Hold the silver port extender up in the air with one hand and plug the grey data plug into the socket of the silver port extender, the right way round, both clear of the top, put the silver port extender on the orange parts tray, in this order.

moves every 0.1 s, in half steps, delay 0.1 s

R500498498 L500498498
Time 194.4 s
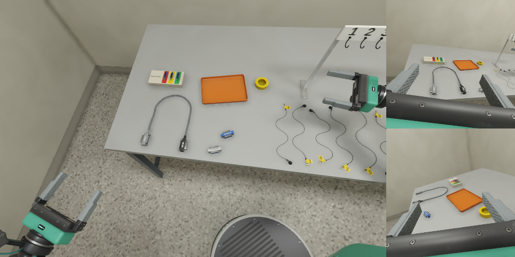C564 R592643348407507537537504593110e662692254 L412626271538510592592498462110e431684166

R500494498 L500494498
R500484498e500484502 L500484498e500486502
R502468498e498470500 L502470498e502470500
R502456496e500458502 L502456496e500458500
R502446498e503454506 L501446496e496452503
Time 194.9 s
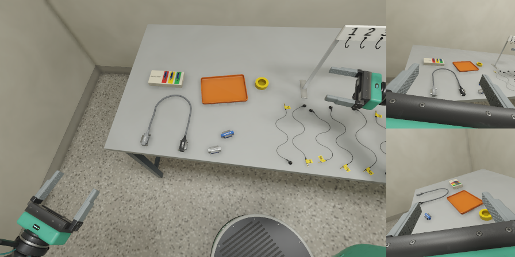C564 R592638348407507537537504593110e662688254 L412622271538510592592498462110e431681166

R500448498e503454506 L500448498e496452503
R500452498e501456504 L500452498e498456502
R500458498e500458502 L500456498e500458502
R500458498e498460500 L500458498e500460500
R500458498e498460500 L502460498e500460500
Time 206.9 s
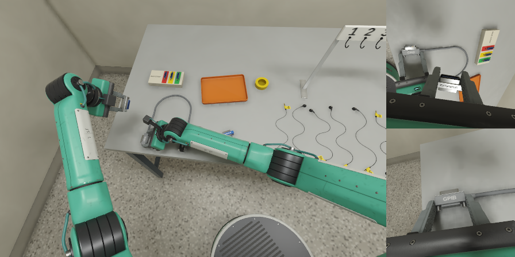C564 R427695328427567513518500598054e554652284 L419649344523590537525458587037e438616237

R502498498500500500490
R504498499500500500490
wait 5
R504480502 L504506501
R505460507504500499500 L506514501
R512438520515502494500 L510524503500498500500
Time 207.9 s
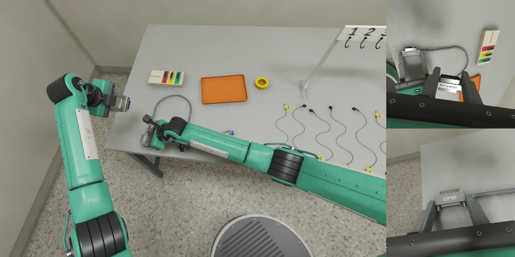C564 R427693328428568513518500598054e554652284 L419650345523590537525458587037e438616238

R522424529521504491500e515478542 L512532504
R534420535526504489500e525474556 L514536502500498500500
R544424532526504487500e532470563 L516536502
R551428527526506487500e538464567 L520534503500498500500
R554430523526506487500e538454569 L524530499
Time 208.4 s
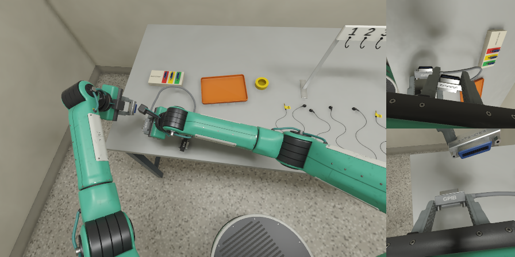C564 R436674335435570531521477595054e561648296 L422660346523590537524458587037e441619238

R548440516522506489500e531454560 L527522497500498502500
R539448513517504490500e520456547 L525512495
R519462508515504492500e502460533 L521506493500498500500
R501476508511502493500e488468519 L515500494
R496488503e487482506
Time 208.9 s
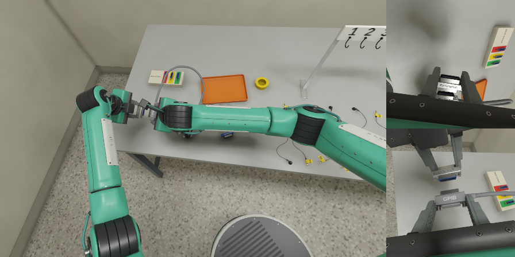C564 R445662339443569546522459589054e569637310 L428664346521590538522458588037e442625236

L502498496
hold
hold
hold
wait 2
R502498496 L501496496
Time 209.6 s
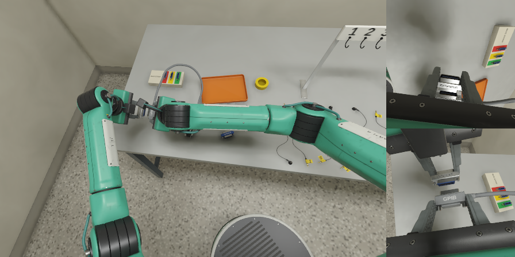C564 R444661340444569546522458588054e568635311 L428665346521590538522458588037e443625235

hold
hold
hold
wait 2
R496494498e490490503
R490492497502502500500e485482506
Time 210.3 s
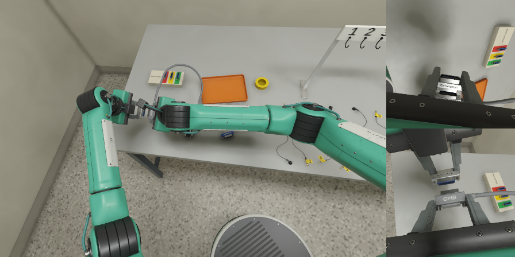C564 R444661340444569546522458588054e568635311 L428665345521590538522458588037e442626235

R488492496e485480506
R490492497e487482504
R492492497e490486503
R494494497
hold
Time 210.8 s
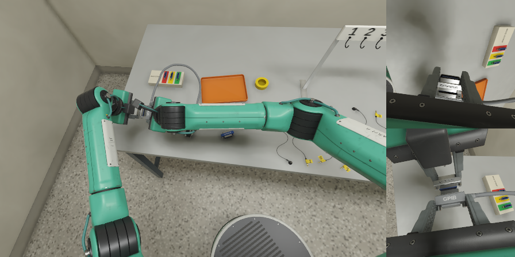C564 R441660339444568547522458588054e565631313 L428665345521590538522458588037e442626235

hold
hold
hold
hold
R502498498502498502500
